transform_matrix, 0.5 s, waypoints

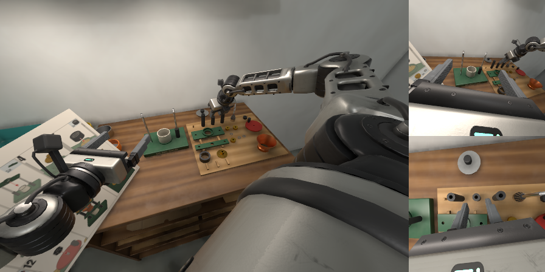R 479 -505 91, 45 -14 -88, -30 -95 -1, 38. L 431 -88 241, 63 -76 -17, -77 -64 0, 106. Base. Head -44 44. Camera 99 -57 501, 52 -50 -69, -70 -72 0
right matrix: 0.841 -0.304 0.448 0.479 -0.271 -0.953 -0.138 -0.505 0.469 -0.005 -0.883 0.091; gripper: 0.038
left matrix: 0.112 -0.766 0.633 0.431 -0.127 -0.643 -0.756 -0.088 0.986 0.005 -0.169 0.241; gripper: 0.106
base: 0.000 0.000 0.000
head: -0.769 0.768

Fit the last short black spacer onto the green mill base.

right matrix: 0.841 -0.304 0.448 0.501 -0.270 -0.953 -0.141 -0.511 0.470 -0.003 -0.883 0.046
left matrix: 0.112 -0.766 0.633 0.431 -0.127 -0.642 -0.756 -0.088 0.986 0.005 -0.169 0.241
